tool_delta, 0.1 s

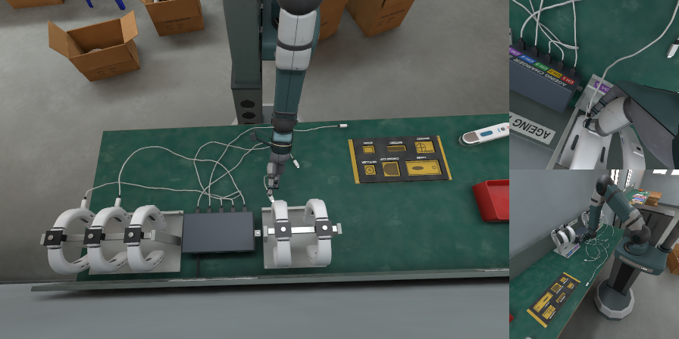R 25 818 206, -20 6 -98, 13 99 4, 0, tips 16 36 124, 16 56 126, 7 45 63. Base. Camera 989, -3 94 33, 100 3 0

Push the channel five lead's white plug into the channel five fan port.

R497500497500499500500t501510497i501491497m500500500 B500500500
